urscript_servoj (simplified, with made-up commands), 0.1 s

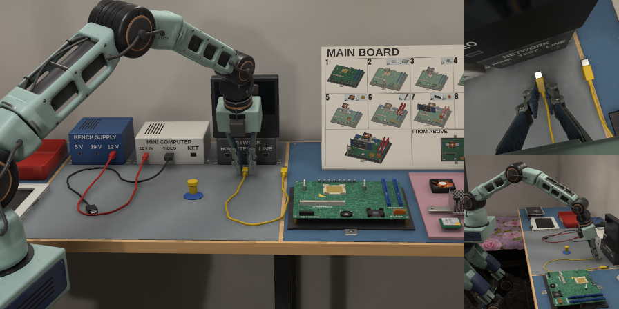R joints 25 56 8 64 4 44 -35, 720 -208 24, 33 5 -94, 19 -98 1, 14. Torso joints 278. Camera -881 -756 682, 88 32 -35, 33 -94 -4
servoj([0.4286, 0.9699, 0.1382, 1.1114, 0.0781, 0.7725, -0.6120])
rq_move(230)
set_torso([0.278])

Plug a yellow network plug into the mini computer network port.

servoj([0.4250, 0.9482, 0.1367, 1.1171, 0.0777, 0.7870, -0.6048])
rq_move(255)
